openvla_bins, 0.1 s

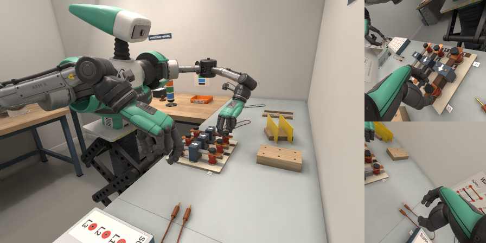R -49 78 439, 5 93 36, 99 1 -16, 32, tips 15 23 124, 24 71 125, 7 71 126, -10 40 66, -22 39 59. L 188 44 821, 6 93 36, 79 -26 55, 34, tips 16 -22 125, 24 -71 126, 6 -71 125, -10 -40 66, -21 -39 60. Base. Camera 1216, -6 -93 -36

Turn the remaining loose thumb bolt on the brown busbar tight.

130 126 138 128 124 126 89 128 128 128 128 128 128 128 128 128 128 128 128 128 128 128 128 120 126 128 126 127 89 128 128 128 128 128 128 128 128 128 128 128 128 128 128 128 128 128 128
